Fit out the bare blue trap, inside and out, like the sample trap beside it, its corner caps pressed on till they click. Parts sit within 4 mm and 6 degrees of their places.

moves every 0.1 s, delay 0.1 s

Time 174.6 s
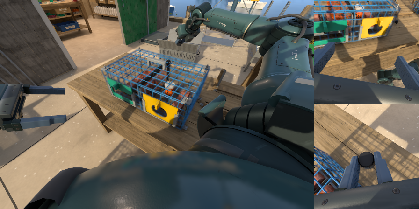C548 R529554432478571567595500532027e585519334 L433551304577543547551502414110e389574219 E462548

R438495510
R439496511501498500500
R438497511501498500500
R438499510500498500500
R440502510500498500500
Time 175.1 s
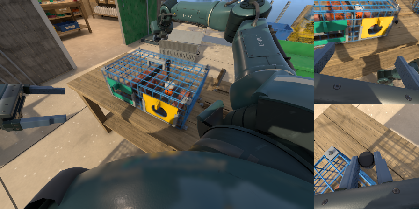C548 R495552438475571566593500536027e557512344 L433551304577543547551502414110e389574219 E462548

R448507509501498500500
R459511507501498500500
R476514505
R490515503
R498510501
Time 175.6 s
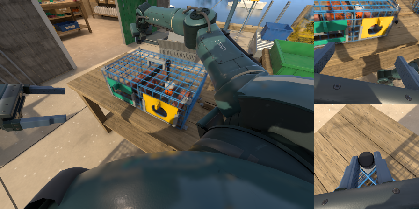C548 R469556442473571565592500539027e530518346 L433551304577543547551502414110e389574219 E462548

hold
hold
hold
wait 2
R501499500
hold
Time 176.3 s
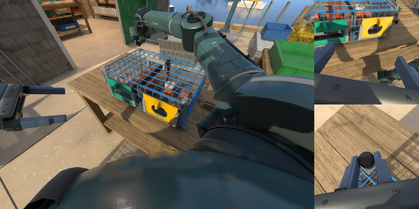C548 R469559442472571565592500539027e529519346 L433551304577543547551502414110e389574219 E462548

hold
hold
R500502500
R500504500499500500500
R499506501498500499500
R499506500
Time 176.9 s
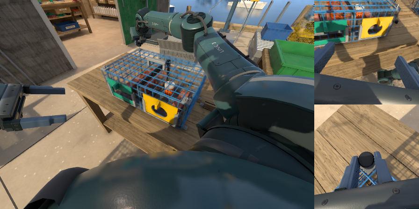C548 R469560442473572564592500539027e529519346 L433551304577543547551502414110e389574219 E462548

R499505500
R500505500
R500506500
R500506500
R500505500
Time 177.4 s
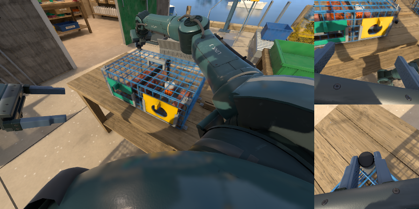C548 R469563442473572564592500539027e528521346 L433551304577543547551502414110e389574219 E462548

R500504500
hold
hold
R500500500500500500510
hold
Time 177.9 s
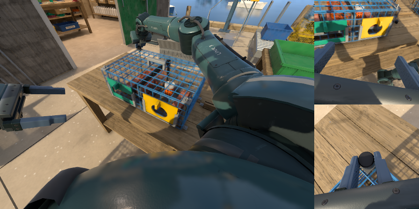C548 R469564442473572564592500539027e528522346 L433551304577543547551502414110e389574219 E462548

hold
hold
R500497500
R500490500
R500486500
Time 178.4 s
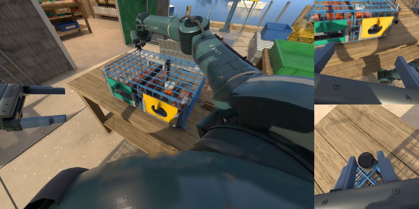C548 R469563442473572564592500539037e528521346 L433551303577543547551502414110e389574219 E462548

R500487500
R500492501500500500475
hold
R499500501
hold
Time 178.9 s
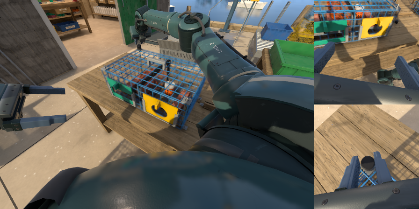C548 R469559442473572564592500539022e527520346 L433551304577543547551502414110e389574219 E462548

R500502500
R501506500
R501509501
R500511500
R500515500
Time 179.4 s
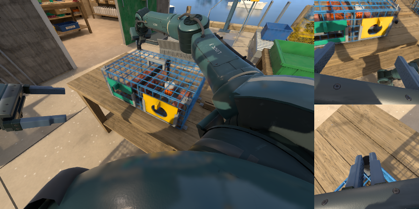C548 R469560443473571564592500539012e527520346 L433551304577543547551502414110e389574219 E462548

R500520500
R500522501
hold
hold
hold
R502500499498500499500
